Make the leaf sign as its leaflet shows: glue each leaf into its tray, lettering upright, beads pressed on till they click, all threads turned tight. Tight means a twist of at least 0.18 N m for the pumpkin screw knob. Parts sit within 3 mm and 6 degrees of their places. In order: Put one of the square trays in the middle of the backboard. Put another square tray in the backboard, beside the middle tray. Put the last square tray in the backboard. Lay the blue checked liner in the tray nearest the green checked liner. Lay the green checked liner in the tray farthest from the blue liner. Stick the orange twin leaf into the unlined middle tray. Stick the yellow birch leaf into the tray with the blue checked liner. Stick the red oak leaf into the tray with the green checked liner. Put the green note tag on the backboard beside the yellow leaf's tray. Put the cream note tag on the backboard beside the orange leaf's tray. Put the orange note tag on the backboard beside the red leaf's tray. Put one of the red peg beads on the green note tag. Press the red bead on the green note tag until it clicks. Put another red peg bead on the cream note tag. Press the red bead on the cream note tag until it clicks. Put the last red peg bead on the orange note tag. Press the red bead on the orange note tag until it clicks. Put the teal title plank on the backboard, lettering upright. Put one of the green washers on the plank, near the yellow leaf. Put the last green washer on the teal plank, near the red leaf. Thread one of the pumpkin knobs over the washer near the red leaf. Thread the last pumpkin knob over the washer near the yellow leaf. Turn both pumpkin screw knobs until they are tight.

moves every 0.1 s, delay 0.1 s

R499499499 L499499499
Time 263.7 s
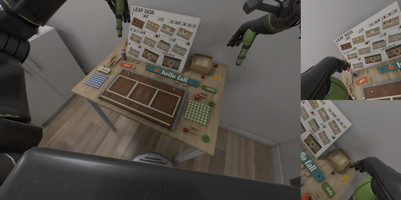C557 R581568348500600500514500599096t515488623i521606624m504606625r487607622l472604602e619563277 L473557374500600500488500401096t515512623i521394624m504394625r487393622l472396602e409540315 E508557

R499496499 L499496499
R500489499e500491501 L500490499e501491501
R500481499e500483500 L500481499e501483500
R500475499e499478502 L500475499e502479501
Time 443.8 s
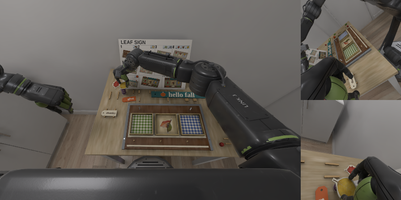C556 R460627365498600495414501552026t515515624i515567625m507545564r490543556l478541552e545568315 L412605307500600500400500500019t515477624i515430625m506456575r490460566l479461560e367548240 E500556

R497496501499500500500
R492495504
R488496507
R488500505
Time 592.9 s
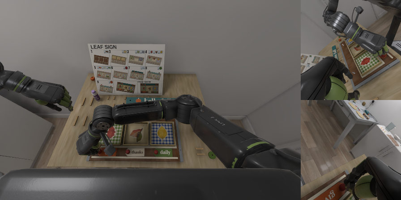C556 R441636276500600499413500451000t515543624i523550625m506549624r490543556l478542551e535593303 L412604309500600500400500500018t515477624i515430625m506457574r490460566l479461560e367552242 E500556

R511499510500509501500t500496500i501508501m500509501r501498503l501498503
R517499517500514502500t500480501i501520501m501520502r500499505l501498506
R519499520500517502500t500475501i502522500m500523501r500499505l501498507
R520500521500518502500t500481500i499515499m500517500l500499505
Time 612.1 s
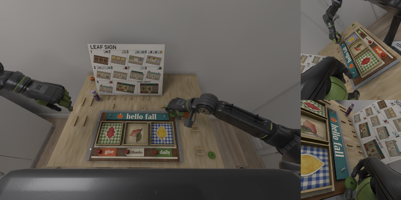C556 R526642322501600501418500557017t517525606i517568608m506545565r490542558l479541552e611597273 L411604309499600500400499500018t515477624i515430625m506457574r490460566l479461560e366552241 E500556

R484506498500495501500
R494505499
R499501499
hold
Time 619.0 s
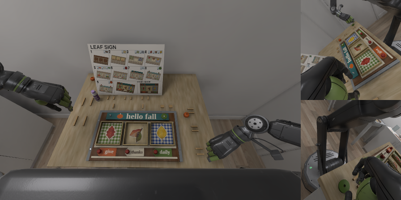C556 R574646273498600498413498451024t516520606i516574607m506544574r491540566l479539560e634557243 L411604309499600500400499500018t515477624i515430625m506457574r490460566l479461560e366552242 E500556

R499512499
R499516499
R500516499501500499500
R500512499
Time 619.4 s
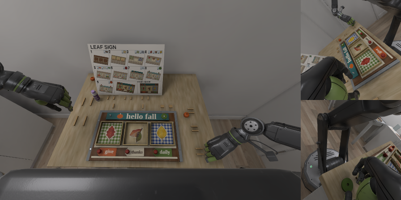C556 R574653273499600499413499451024t516520606i516574607m506544574r491540566l479539560e634562244 L411604309499600500400499500018t515477624i515430625m506457574r490460566l479461560e366552242 E500556

R501508499
hold
hold
Rt501504501i501496501
hold
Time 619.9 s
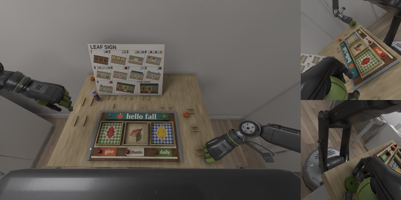C556 R574655273499600500413499451024t516520606i516574607m506544574r491540566l479539560e634563244 L411604309499600500400499500018t515477624i515430625m506457574r490460566l479461560e366552242 E500556

Rt501504500i501496500
R500501500i500495500
Rt500503500i500495500
hold
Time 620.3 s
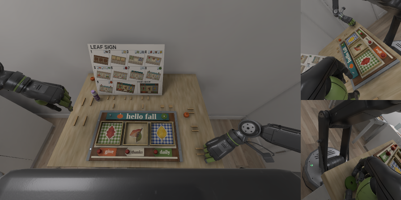C556 R574655273499600500413499451018t517523606i517568607m506544574r491540566l479539560e634563245 L411604309499600500400499500018t515477624i515430625m506457574r490460566l479461560e366552242 E500556

Rt500501500i500499500
Rt500502499i500498499m500500497r499500498l500500498
Rr500500497
Rt500504499i500496499m500500497r500500497l501500497
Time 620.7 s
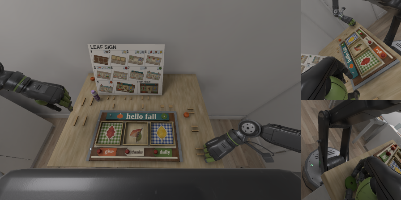C556 R574655273499600500413499451017t517524606i517568607m506544572r490540564l479539558e634563245 L411604309499600500400499500018t515477624i515430625m506457574r490460566l479461560e366552242 E500556

R500500500m500500497r500500497
R500495500m500500497r500500497l501500497
R500489500
R500478500i501495499m500500497r500501497l500500498
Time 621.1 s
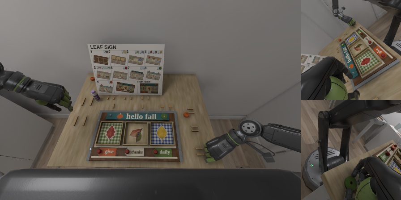C556 R574653273499600500413499450016t517525606i517568608m506544569r491540560l480539555e634561244 L411604309499600500400499500018t515477624i515430625m506457574r490460566l479461560e366552242 E500556

R498470501
R487472504500502500500i501495498m500500497l500501499
R475479509500503500500
R463488514499504500500m500501498r499501499l500501499
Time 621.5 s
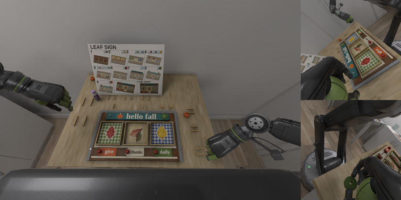C556 R568641275499600500412500453016t517525607i517568608m506544565r491541558l479540553e634558244 L411604309499600500400499500018t515477624i515430625m506457574r490460566l479461560e366552242 E500556

R455496517500505500500
R451499518500506500500e487544528
R450499519500506500500e482543533
R450499519500506500500
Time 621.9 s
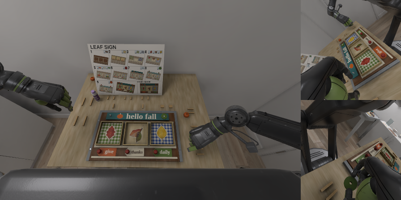C556 R547640283500600499408500460017t517525607i517568608m506545564r490541558l479540553e628577256 L411604309499600500400499500018t515477624i515430625m506457574r490460566l479461560e366552242 E500556

R450499519501507501500
R450499518501507501500
R451499518500506500500
R451499518500506500500
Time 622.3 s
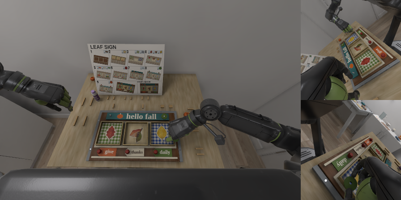C556 R525640292500600500405499469017t517525607i517568608m506545564r490541558l479540553e614594271 L411604309499600500400499500018t515477624i515430625m506457574r490460566l479461560e366552242 E500556

R451499518501506500500
R451498518501506500500
R452498517500506500500
R451498518501506501500
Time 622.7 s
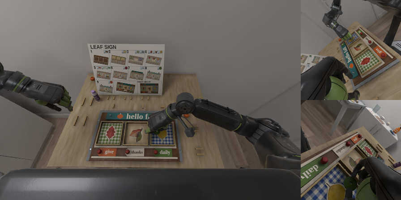C556 R503640300500600499402500478017t517525607i517568608m506545564r490541558l479540553e595603284 L411604309499600500400499500018t515477624i515430625m506457574r490460566l479461560e366552241 E500556

R452499518501506501500
R452499517501506501500
R452499517501506500500
R452498518501506500500
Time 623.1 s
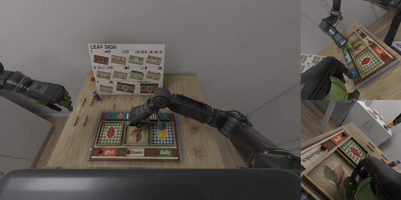C556 R481640308500600500401500487017t517525607i517568608m506545564r490541558l479540553e575606293 L411604309499600500400499500018t515477624i515430625m506457574r490460566l479461560e367552241 E500556

R451499518501506501500
R451499518501506501500
R452499518501506500500
R454498518501506501500e455484511
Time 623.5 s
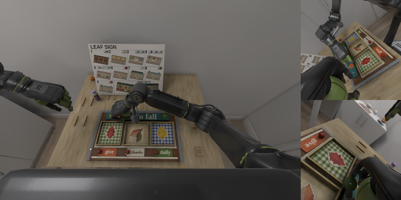C556 R459640317501600500400501496017t517525607i517568608m506545564r490541558l479540553e553604298 L412604308499600500400499500018t515477624i515430625m506457574r490460566l479461560e367552241 E500556

R458500515500505501500e463476514
R472506511501503501500e475479512
R487511506501502501500e488489506
R497507502e496495503
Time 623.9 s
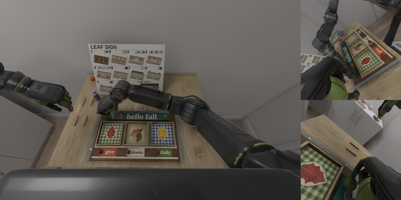C556 R445643322501600500400501501017t517525607i517568608m506545564r490541558l479540553e542596302 L412604308500600500400500500018t515477624i515430625m506457574r490460566l479461560e367552241 E500556

R501502500
hold
hold
hold
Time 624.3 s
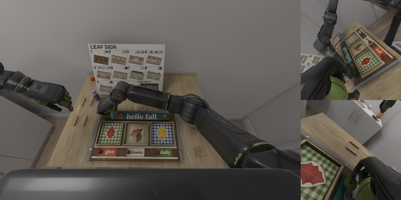C556 R445644322500600500400500502017t517525607i517568608m506545564r490541558l479540553e541596303 L412604308500600500400500500018t515477624i515430625m506457574r490460566l479461560e367552241 E500556

hold
hold
R502498498
hold
hold
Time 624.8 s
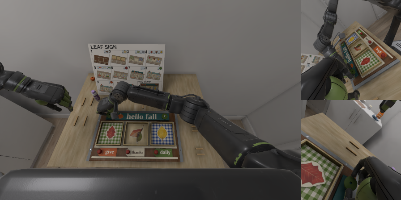C556 R445644322500600500400500502017t517525607i517568608m506545564r490541558l479540553e542596303 L412604308500600500400500500018t515477624i515430625m506457574r490460566l479461560e367552241 E500556

hold
R501499500497500500500
R501499500494500500500e497495502
R502500500494500501500
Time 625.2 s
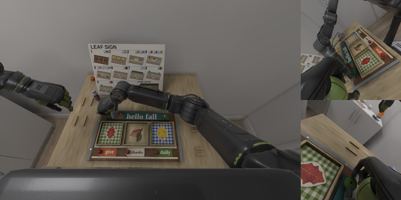C556 R445644322500600496400500502017t517525607i517568608m506545564r490541558l479540553e541595303 L412604308500600500400500500018t515477624i515430625m506457574r490460566l479461560e367552241 E500556

R502500500494499501500e497494503
R502500500493499501500
R501499500493500501500e495494503
R501500500493500500500
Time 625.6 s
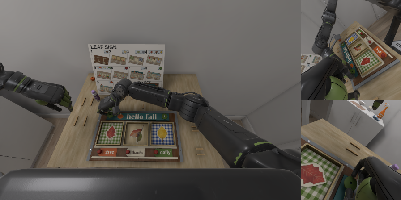C556 R446644322499599486400499501017t517525607i517568608m506545564r490541558l479540553e541593304 L412604308500600500400500500018t515477624i515430625m506457574r490460566l479461560e367552241 E500556

R501499501494500500500e494494502
R501500500494499501500
R502500500494499501500e494495502
R502501499495500500500
